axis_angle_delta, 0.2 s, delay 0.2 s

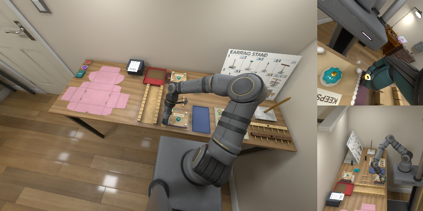R 294 168 43, 0 0 -100, -95 32 0, 14, tips 12 25 105, 18 53 105, 3 51 105. Base. Head 9 60. Camera 6 170 709, 50 8 -86, 16 -99 0

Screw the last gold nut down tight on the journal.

position: 0.0 0.0 0.0; rotation: 0.01 0.00 -1.00 56.5; gripper: 0.0; thumb: 0.3 1.5 -0.4; index: -0.1 -1.0 -0.3; middle: 0.0 -0.6 -0.2
base: 0.0 0.0 0.0
